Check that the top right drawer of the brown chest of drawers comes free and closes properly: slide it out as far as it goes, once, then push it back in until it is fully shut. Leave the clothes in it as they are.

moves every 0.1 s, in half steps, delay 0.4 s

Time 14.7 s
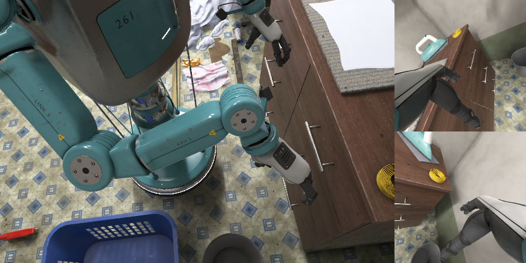C561 R533652303500600500578500437096t515488623i521606624m504606625e444622304 L537669407500600500422500563096t515512623i521394624m504394625e483637484

hold
R500506500e501512506 L500506500
R500520500e502534516 L500518500e497516496
R500538500e505558521 L500534500e495532497
R500550500e505570521 L500548500e493540497
R500558500e506574523 L500556500e491542497
R500552500500500500500e505568519 L500552500e493540497
R500544500e506562515 L500546500500500502500e495540497
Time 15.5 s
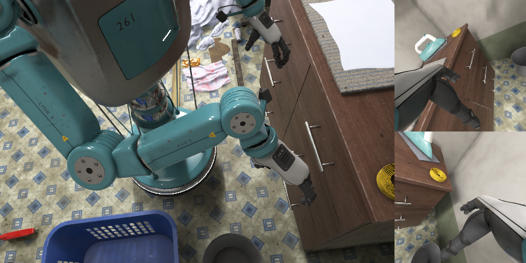C561 R533655303500600500578500437096t515488623i521606624m504606625e444625306 L537672407500600500422500563096t515512623i521394624m504394625e483638484

R500542500e506558513 L500546500e497538496
R500540500e508558515 L500548500502500502500e499538496
R500536500e509558517 L500548500502500502500e504538497
R500526500e513556516 L500536500502500502500e508538497
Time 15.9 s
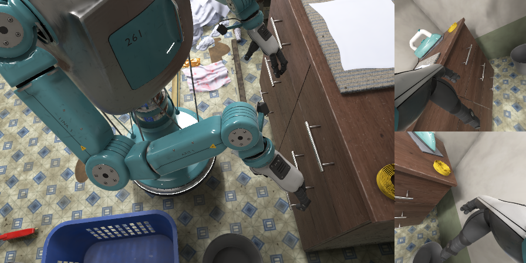C561 R533667303500600501578500437096t515488623i521606624m504606625e445640310 L537683407500600500422500563096t515512623i521394624m504394625e482647484

Re511538517 L500518500e506524499
Le502508500
hold
hold
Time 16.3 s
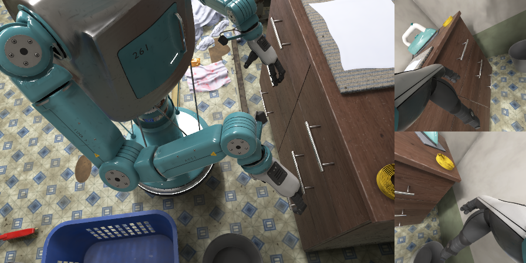C561 R533675303500600501578500437096t515488623i521606624m504606625e446653313 L537693407498600501422498563096t515512623i521394624m504394625e481655483

L500502500500500502500
hold
R492500499498498498500t500505501i500495501m500495500 L500500502
R478500499497494494500t500510501i500490501m500489500e466506479 L501502506
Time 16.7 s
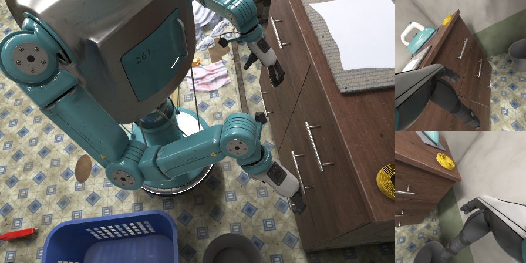C561 R533675303500600500578500437096t515488623i521606624m504606625e448657315 L537694407498600502422498563096t515512623i521394624m504394625e482658483

R460502500496488490500t500511501i500488501m500488500e440512467 L502504512
R440504503496482486500t500513500i500488500m500488500e414520471 L503504518
R427510524494478485500t500512500i500489500m500488500 L503502522
R425516550493478483500t500512500i500489500m500488500 L502502528
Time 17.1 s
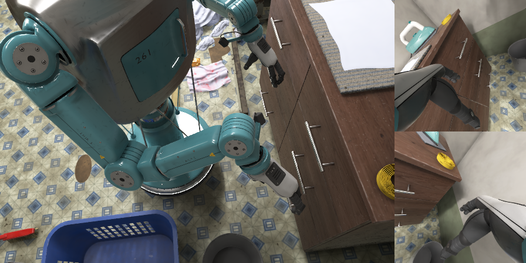C561 R532675303501600499578499438096t515491624i521602625m504603625e447657315 L537694407497600502422497563096t515512623i521394624m504394625e482658483

R447526575493478483500t500513500i500489500m500488500 L503504532
R486534591493478483500t500512500i500489500m500488500 L503504534
R523538596493478483500t500510500i500489500m500488500 L505502534
R548538590493478483500t500508500i500494500m500495500 L503500534
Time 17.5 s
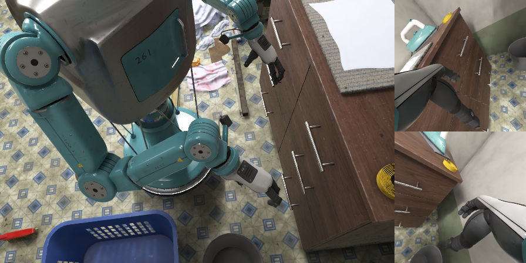C561 R519676306512599496585488449065t515507624i521586626m504587625e430661310 L537695411497600502422497563096t515512623i521394624m504394625e482656486

R565538581493478483500t500502500i500496500m500496500e525510532 L501500532
R576538571493478483500t500503500i500498500 L501502532
R584538560493478481500t500503499i500495499m500497499 L503502532
R591538553493478481500t500501500i500499500m500499500 L503502534
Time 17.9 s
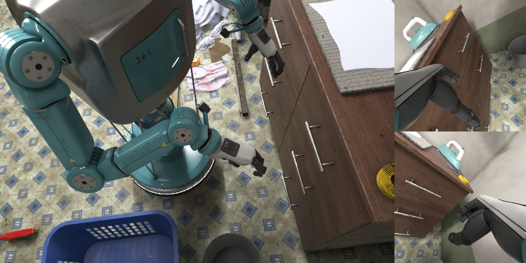C561 R519683324525597494590474464038t515520624i521573626m504572625e417667317 L538695418497600502422497563096t515512623i521394624m504394625e480650492

R596538544493478481500 L505502534
R599540535493476483500 L505502534
R593536526493476483500 L503502530
R581530516493478481500 L502502526
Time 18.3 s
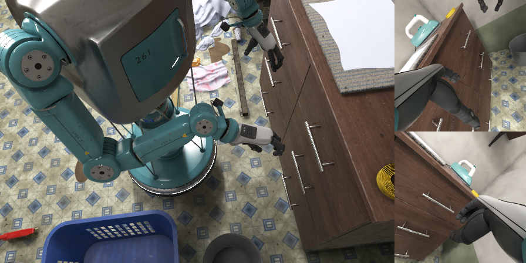C561 R536691339538592493590461481030t515524624i521568625m504570625e425668324 L538695425498600502422497563096t515512623i521394624m504394625e478644497

R566524508493480483500 L501502520
R549520502496484486500e546478499 L502502516
R532512499496490490500e534482497 L502502510
R516506500
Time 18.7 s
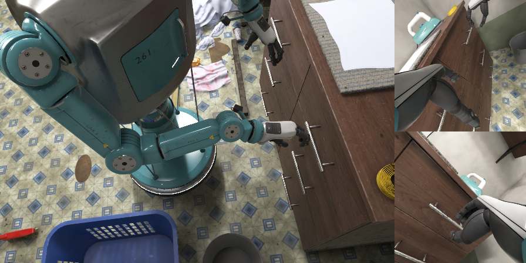C561 R556699346550586496586450498031t515523624i521570626m504570625e439666329 L539696432497600502422497563096t515512623i521394624m504394625e476638501

hold
L500500500
hold
hold
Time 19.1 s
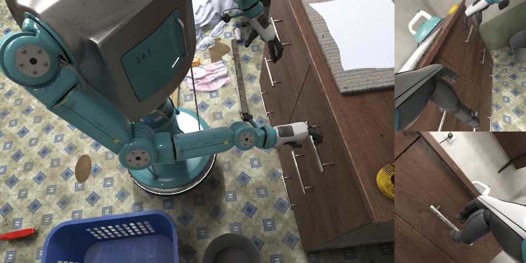C561 R565702347558581498581442509031t515523624i521570626m504570625e449662330 L539696434497600502422497563096t515512623i521394624m504394625e476635503

R510510496
R519522493
R523530494
R524532498
R514522502
Re510494502
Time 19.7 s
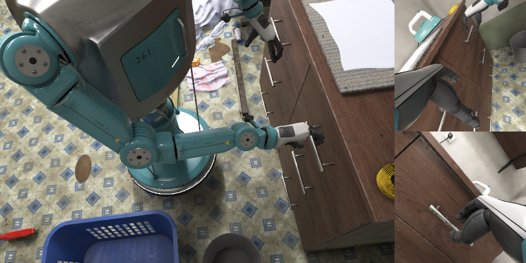C561 R566703347558581498581442509031t515523624i521570626m504570625e450661331 L539696434497600502422497563096t515512623i521394624m504394625e475635503

hold
hold
Re502496488
hold
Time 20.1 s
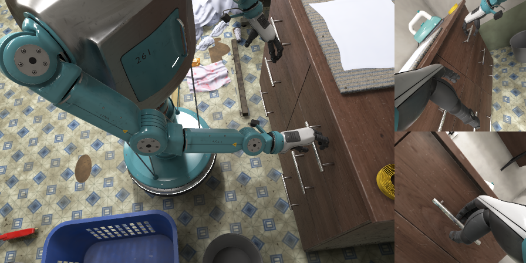C561 R571709346558581499581442509031t515523624i521570626m504570625e456658338 L540696434497600502422497563096t515512623i521394624m504394625e475635503

Re505494481
Re508492476
Re510488474
Re512486474
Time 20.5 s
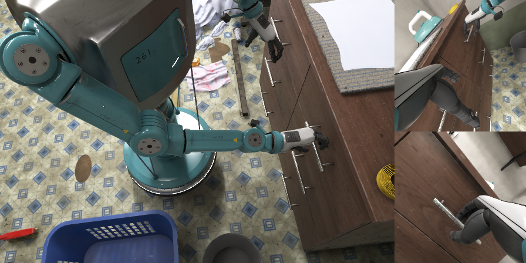C561 R571709346558582498581442509031t515523624i521570626m504570625e457658336 L539696435497600502422497563096t515512623i521394624m504394625e475635503

Re514482474
R500502500e516480475
R504504499t500505500i500494500m500495500e518482485
R508510499e519486505
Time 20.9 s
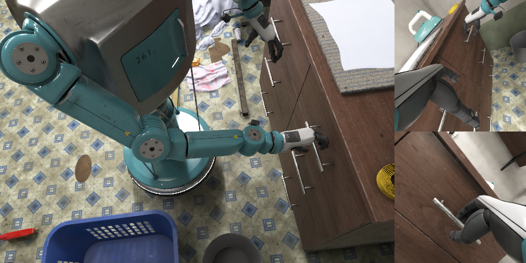C561 R571709346558581498581442509031t515523624i521570626m504570625e458656332 L539696434497600502422497563096t515512623i521394624m504394625e475635503

R508512501t500505500i500494500m500495500e517490516
Rt500505500i500494500m500495500e511492508
R502502500t500505500i500494500m500495500
Rt500504500i500494500m500495500
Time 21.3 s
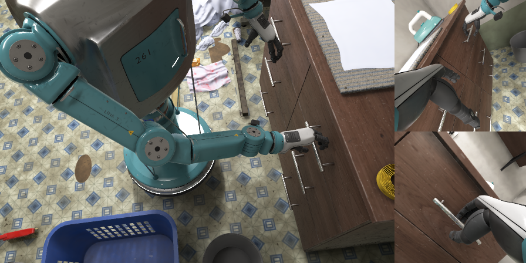C561 R571709346558581498581442508030t515524625i521568626m504569625e461652327 L539696434497600502422497563096t515512623i521394624m504394625e476635503

R502500502t500505500i500493500m500495500
Rt500505500i500493500m500495500
Rt500505500i500497500m500494500
R500500500t500505500i500499499m500494500
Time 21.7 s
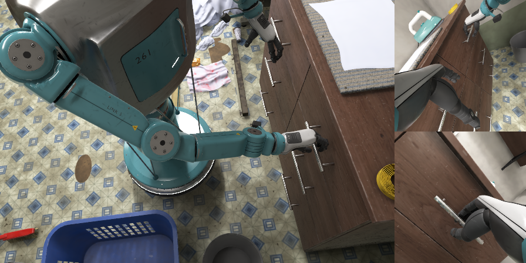C561 R572711346558581498581442508015t515531625i521560626m504562626e464651329 L539696434497600502422497563096t515512623i521394624m504394625e475635503

Rt500505500m500495500
Rt500505500
R496500501t500504499i500494499m500499499
R492500499t501514494i499486495m500496497
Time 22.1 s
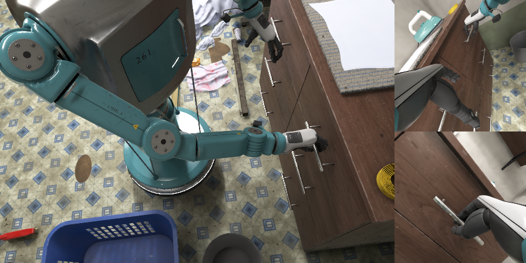C561 R572711346558581498581442508005t515536625i521556627m504556626e464650329 L539696434497600502422497563096t515512623i521394624m504394625e476635503

R484500499t503526485i498477489m501491494e486506476
R469502497t505534478i497470483m501487492
R446500494t505532480i497471484
R422498490t505530481
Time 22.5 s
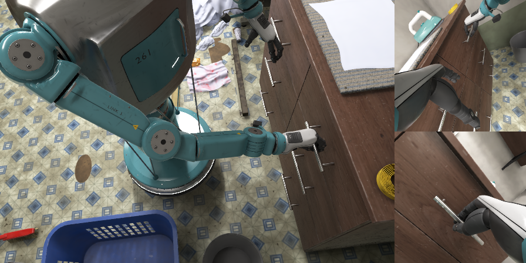C561 R572711346558581498581442508000t516542625i521556626m504551626e464650329 L540696434497600502422497563096t515512623i521394624m504394625e476635503

R403498489
R393498488
R385498488
R380498486
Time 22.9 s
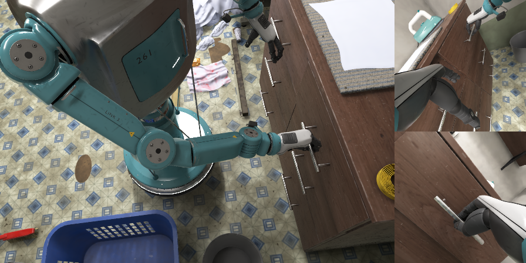C561 R567711346558582498581443508000t515547622i521554625m504550624e459653322 L540696434497600502422497563096t515512623i521394624m504394625e476635503

R382498486
R384498486e404494456
R385496488e407488462
R385496488e404484468
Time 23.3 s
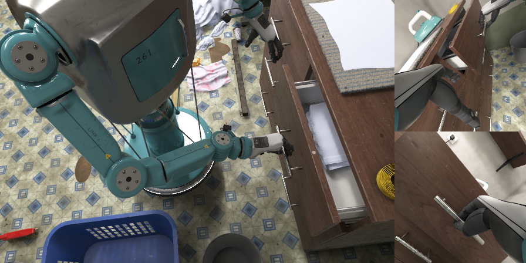C561 R546711344558582498582443508000t515547622i521554625m504549623e441657308 L540696434497600502422497563096t515512623i521394624m504394625e476635503

R384498486e403482475
R384498486e405476476
R385498488e410470480
R389498487
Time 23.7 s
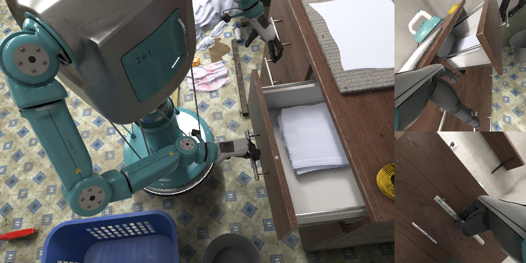C561 R522711341558582498582443508000t516547622i521554625m504548623e421656300 L540696434497600502422497563096t515512623i521394624m504394625e476635503

R399496487
R416496491
R440498493
R471498496
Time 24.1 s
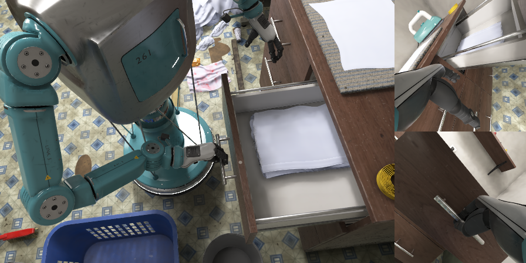C561 R498711339558582498581443508000t516547621i521554625m504548623e401652295 L540696434497600502422497563096t515512623i521394624m504394625e476635503

hold
hold
Rt505530482i497472484m501491495
hold
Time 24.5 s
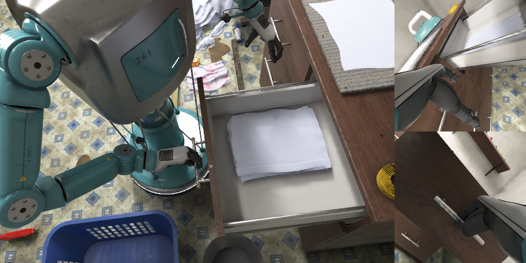C561 R480711337558582498581442508000t515546622i521553625m504548623e389646293 L539696434497600502422497563096t515512623i521394624m504394625e476635503

R498496498
R492496499
R488496498
R484496499
R484496499
R486496498
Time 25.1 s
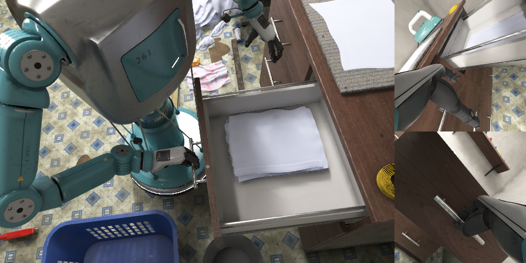C561 R479711337558582499581442508000t515546622i521553625m504547623e388645293 L540696434497600502422497563096t515512623i521394624m504394625e476635503

R486496498
R484496499
R483496497
R484496499
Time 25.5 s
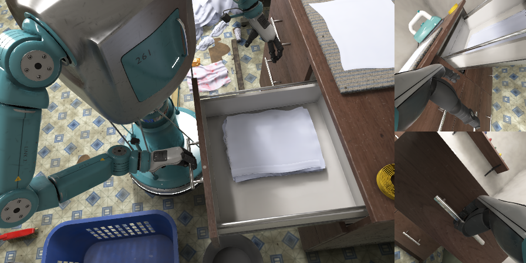C561 R477711336558582499581442508000t515546622i521553625m504547623e387644293 L540696434497600502422497563096t515512623i521394624m504394625e476635503

R486496498
R500500500
R500498500
Rt506531481i497473486
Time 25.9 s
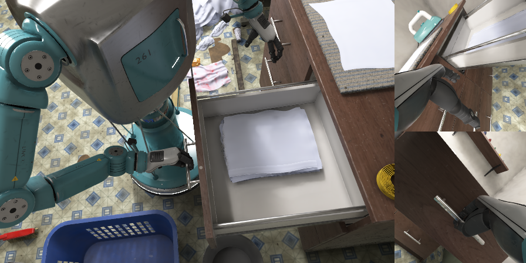C561 R475711336558582499581442508000t515547622i522553625m504548623e386643293 L540696434497600502422497563096t515512623i521394624m504394625e476635503

Ri497473485
hold
Ri497472485
R502496500
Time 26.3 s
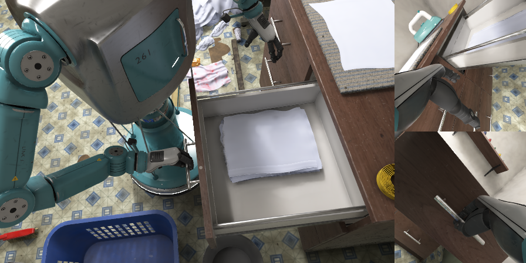C561 R475711336558582498581443508000t515547621i522553625m504547623e386643293 L539696434497600502422497563096t515512623i521394624m504394625e476635503

R518496501
R543494503t506532480
R574492507m501492495
R599492511
R613490511
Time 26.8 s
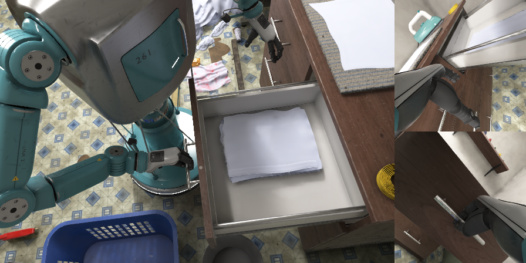C561 R475711336558582498582443508000t515547622i521552625m504546623e386644293 L539696434497600502422497563096t515512623i521394624m504394625e476635503

R617490512t505532480e585532511
R617490512e593528512
R620490514e595522513
R620490514e598518519
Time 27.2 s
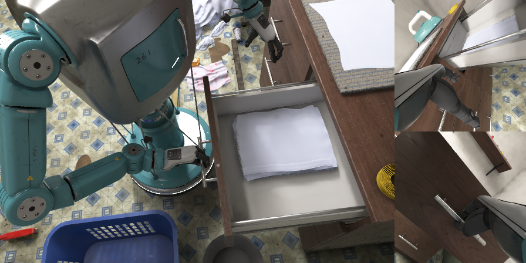C561 R490712338558582498581442508000t516546622i521551625m505545622e393649295 L539696434497600502422497563096t515512623i521394624m504394625e476635503

R620490514e599512523
R617488512e599506527
R617488512e598500531
R618488514e599494539
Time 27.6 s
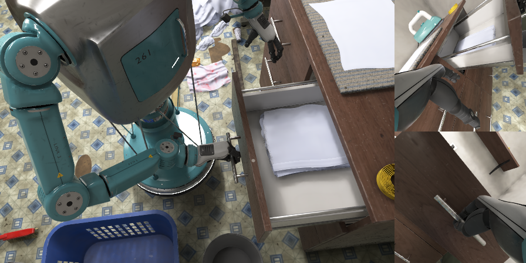C561 R514712340558582498581443508000t516546622i521551625m506545622e411656298 L539696434497600502422497563096t515512623i521394624m504394625e476635503

R620488514e598490545
R620488514e597486554
R615486512e595482564
R601488511e585476564
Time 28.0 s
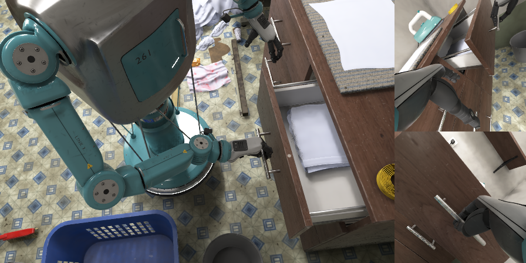C561 R537712343558582498581443509000t516546622i521551625m506545622e431658304 L539696434497600502422497563096t515512623i521394624m504394625e475635503

R580488510e576468557
R560488507e560470545
R543488505
R531488503
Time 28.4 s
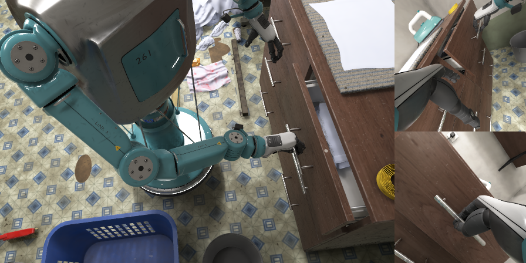C561 R561711345558582498581443509000t516546622i521551625m506545622e450656316 L540696434497600502422497563096t515512623i521394624m504394625e475635503

R521490503
R510490502
hold
R506490501
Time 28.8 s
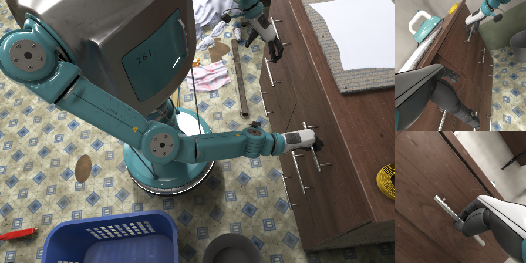C561 R572711346558582498581442509000t516545622i521551625m506544622e463651327 L540696434497600502422497563096t515512623i521394624m504394625e476635503

hold
hold
R502490500t502519492i498486494m500497498
R500490500t500499500i500499500m500499500
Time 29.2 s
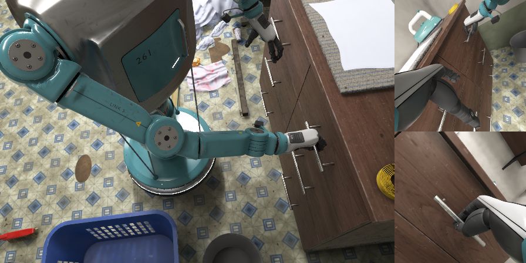C561 R574711346558581498581442509000t516544622i521550625m506544622e466649331 L540696434497600502422497563096t515512623i521394624m504394625e476635503

Ri501500500m500501500
R498494500t500501499i502501500m500502500
R496498499t499503499i501503500m500503500
R494500499t499503498i500504500m500503499e500496486
R494496499t499496499i500510500m500512501e497496482
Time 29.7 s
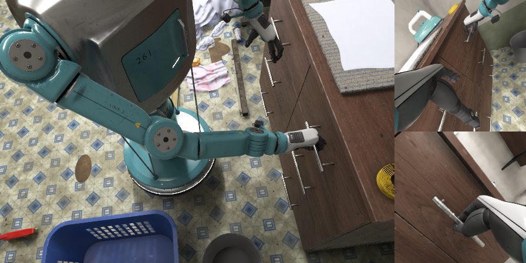C561 R574710346559581498581442509000t516540624i520551626m506544622e465650330 L540696434497600502422497563096t515512623i521394624m504394625e476635503

R490490498t499500499i500504500m499509501
R484480499t499494500i500507500m499514501
R475470498t500489499i500510500m499513501
R463458498t500481499i500515500m499515501
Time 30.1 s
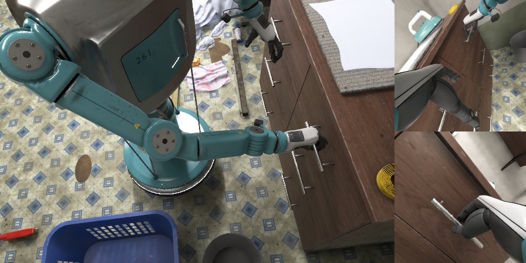C561 R573709347558581498581442509001t516536624i521554625m506550623e465649328 L540696434497600502422497563096t515512623i521394624m504394625e476635503

R445452498t500481500i500517500m499516501
R429454497t500489501i500513500
R420462496t500497501i500507500e448486427
R426474495e453490443
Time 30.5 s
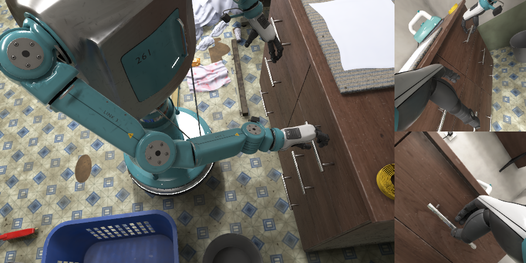C561 R569703346558581498581442508024t515527623i521565625m505566625e462649321 L540696434497600502422497563096t515512623i521394624m504394625e476635503

R443486495
R467496497
hold
hold
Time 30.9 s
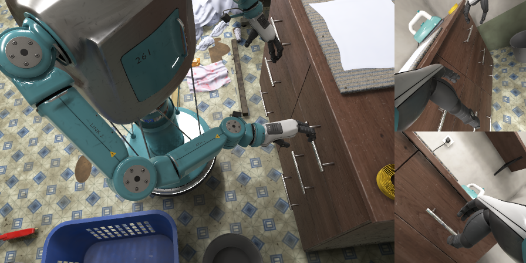C561 R554694346558581498581442509052t515512624i521580625m504580625e452647304 L539696434497600502422497563096t515512623i521394624m504394625e476635503

hold
hold
R500498500
hold
hold
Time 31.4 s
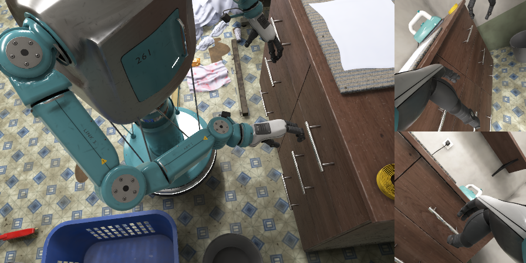C561 R548693345558581498581442509052t515513624i521580625m504580625e447647299 L539696434497600502422497563096t515512623i521394624m504394625e476635503

hold
hold
hold
hold
hold
